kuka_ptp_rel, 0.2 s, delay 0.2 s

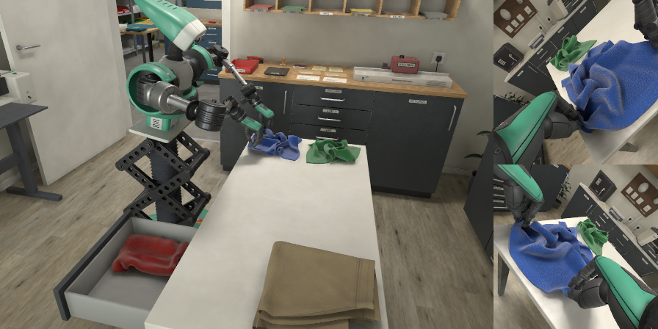R joints 94 25 -103 125 37 -77 89, 399 54 834, 4 0 -100, 93 36 4, 1, tips 15 37 125, 21 53 126, 3 54 126, -13 47 122, -28 49 109. L joints 65 92 -82 136 39 -45 56, 409 272 807, 1 -1 -100, -99 17 -1, 0, tips 15 -46 124, 23 -55 127, 5 -46 124, -12 -47 122, -28 -49 110. Torso joints 207. Base. Camera 740 -1414 1520, -22 86 -47, 97 26 2

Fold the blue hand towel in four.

R: PTP_REL {A1 1.58, A2 1.14, A3 0.58, A4 0.97, A5 1.38, A6 -0.43, A7 -0.30}
R: GRIP(0.0)
L: PTP_REL {A1 1.24, A2 0.63, A3 1.69, A4 1.49, A5 2.31, A6 -1.37, A7 -1.17}
